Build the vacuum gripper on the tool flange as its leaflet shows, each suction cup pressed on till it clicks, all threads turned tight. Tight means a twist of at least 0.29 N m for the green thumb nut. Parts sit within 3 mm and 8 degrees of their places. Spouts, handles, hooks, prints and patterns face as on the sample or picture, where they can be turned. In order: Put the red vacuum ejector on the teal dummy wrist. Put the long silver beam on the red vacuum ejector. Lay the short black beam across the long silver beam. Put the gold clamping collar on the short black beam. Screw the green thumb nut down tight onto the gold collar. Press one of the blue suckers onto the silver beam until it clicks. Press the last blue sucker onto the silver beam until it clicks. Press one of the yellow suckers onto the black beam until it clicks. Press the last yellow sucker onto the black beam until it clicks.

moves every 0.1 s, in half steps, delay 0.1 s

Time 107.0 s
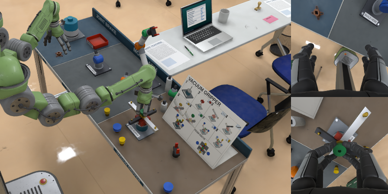C544 R525816554501600500453501412013t519486646i518514645m482515646r482486645e461759510 L398804662502600501588499452126t518574647i518426647m482426647r482574647e368760592

R499496498500580500500t500511495i500488495r500513494
R497498497500480500500i500490495m500486494r500512495
hold
hold
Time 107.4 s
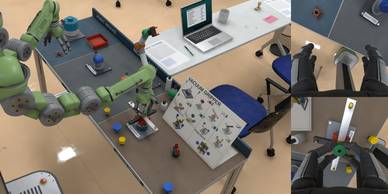C544 R525816554500600500444500417012t520487646i518515645m482513645r482486645e461759510 L398804662502600501588499452126t518574647i518426647m482426647r482574647e368760592

Rt498509496i500487495m500489495
hold
R499496496500498500500t499506498i500491497m500492497r500509497
R499496496500492500500t500502499i500497499m500498499r500503499
R499498498500486500500t500499500i500501500m500501500r500499500
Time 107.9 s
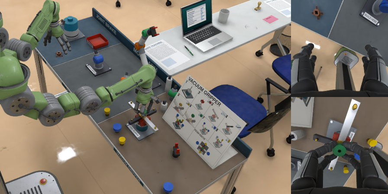C544 R525816554500600500446500416013t520487646i518516645m482513645r482485646e461759510 L398804662502600501588499452126t518574647i518426647m482426647r482574647e368760592

R499498498500484500500t500499500i500501500r500499500
R499498496500482500500t500497500i500501500m500502500r500499500
R499498496500482500500t499497500i500502500m500503500r500498500
R497498497500482500500t499492500i500506500m500508500r500494500
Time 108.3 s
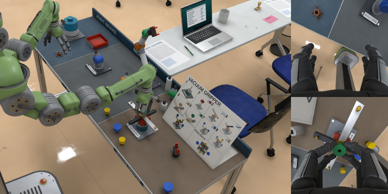C544 R525816554500600500455500411016t521486646i518518646m482514645r482483646e461759510 L398804662502600501588499452126t518574647i518426647m482426647r482574647e368760592

R494498499500484500500t498484500i500514500m500517501r500487500
R487498501500484500500t498482500m500519500
R484498500500484500500t499490501i500507501m500511501
R484498500502484500500t500498501m500503501
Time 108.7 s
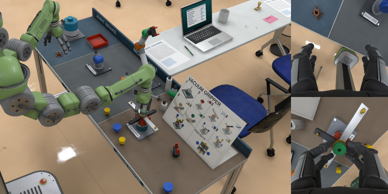C544 R524816554500600500467500406046t519469646i518530646m482530646r482472646e459759510 L398804662502600501588499452126t518574647i518426647m482426647r482574647e368760592

R485496500502482500500t500502501
R485496500500484500500t500502500m500498500
hold
R497500497500498500500
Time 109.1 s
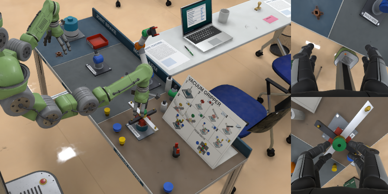C544 R521815555500600500478500403046t519469647i518531647m482531647r482470646e458760510 L398804662502600501588499452126t518574647i518426647m482426647r482574647e368760592

hold
hold
Rt500503500i500496500m500497500r500503500
R499498498500502500500t500509500i500491500m500491500r500508500
R500498500500510500500t500512500i500488500m500488500r500511500
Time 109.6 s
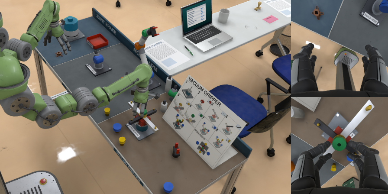C544 R521816555500600500478500402042t519471647i518529647m482529646r482471646e458760510 L398804662502600501588499452126t518574647i518426647m482426647r482574647e368760592

R500500500500518500500t500511500i500489500m500489500r500511500
R500500500500522500500t500508496i500487495m500489496r500511496
R500500500500524500500t500520490i500468484m500475487r500525487
R500500500500524500500t500531483i500454472m500463476r500537477
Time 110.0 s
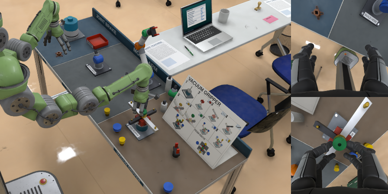C544 R521815555500600500468500405032t518477648i518524648m482517646r482482646e458760510 L398804662502600501588499452126t518574647i518426647m482426647r482574647e368760592

R502498500500524500500t500532483m500470480r500530481
R500496500500524500500t501535483i500453472m500474484r500526485
R500496500500524500500
R500496500500518500500
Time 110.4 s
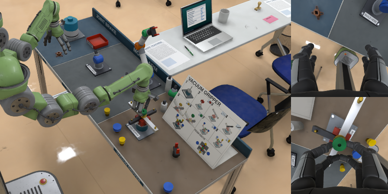C544 R521816556500600500451500413029t517478646i518522646m482505639r482495639e459760511 L398804662502600501588499452126t518574647i518426647m482426647r482574647e368760592

R499496498500512498500
R499496498500510498500
R499496498500512500500
R499496498502512500500
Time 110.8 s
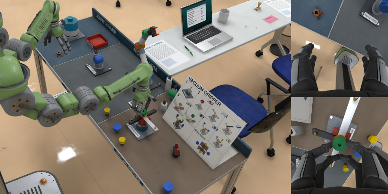C544 R522816556500600500445500417029t517478646i518523646m482505640r482495640e459760511 L398804662502600501588499452126t518574647i518426647m482426647r482574647e368760592

R499496498502512500500
R500496498500512500500
R500498498500512500500i499452471m500474482r500526483
R499498498500510498500i499452471
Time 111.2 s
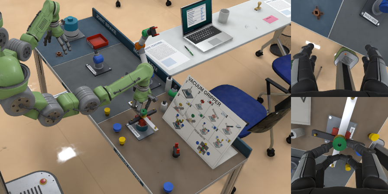C544 R522816557500600500439500421029t517479646i518523646m482505640r482495640e459760511 L398804662502600501588499452126t518574647i518426647m482426647r482574647e368760592

R499498498500510498500i499452471
R500498498500512500500i498452471
R500496498500512500500i498452471
Ri498452471
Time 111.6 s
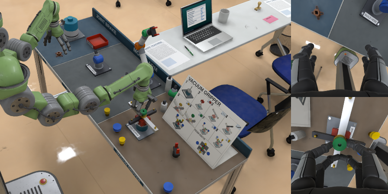C544 R522816557500600500436500423029t517479646i518523646m482505640r482495640e459760512 L398804662502600501588499452126t518574647i518426647m482426647r482574647e368760592

R499498498i498452471
Ri498452471
Ri498452471
Rt501526489i498461481m500479488r500520488
R499496498t501509497i499485496m500492497r500507497
Rt500499500i500500501m500500501r500500501
R499494498t500499500i500501500m500501500r500499500
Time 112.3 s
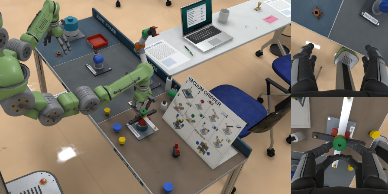C544 R522816557500600500434500425031t517477646i518524647m482506642r482494641e459760512 L398804662502600501588499452126t518574647i518426647m482426647r482574647e368760592

R497492497t500499499i500501499m500501499r500499499
R495480497t500499500i500501499m500502499r500499499
R491468496499494498500t501495500i500505499m500508501r500492501
R472472489491472487500t501491500i500507500m500518504r500483504
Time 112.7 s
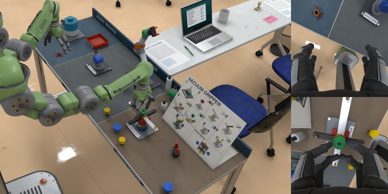C544 R522813557501600500434500425035t517475646i518526646m482508641r482492641e459760511 L398804662502600501588499452126t518574647i518426647m482426647r482574647e368760592

R451484482484452480500t501494500i500505500m500519504r500481505
R440496477484440473500t501498500i500501500m500515504r500485504
R438500476487436470500m500509502r500491502
R436506474489436468500r500495501
